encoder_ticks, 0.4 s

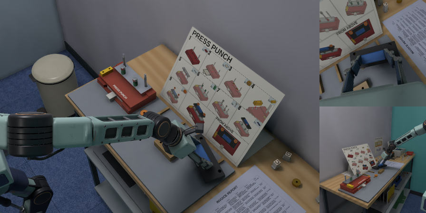R joints 62 60 51 91 104 -24 32, 665 -286 58, 57 -8 -82, -14 -99 0, 79. Torso joints 369. Base. Camera 210 -821 1117, 31 56 -76, 87 -49 0
2759,2732,2632,3088,3231,1775,2417,79,369,0,0,2048

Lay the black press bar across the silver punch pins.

2787,2686,2698,3102,3299,1718,2367,70,369,0,0,2048
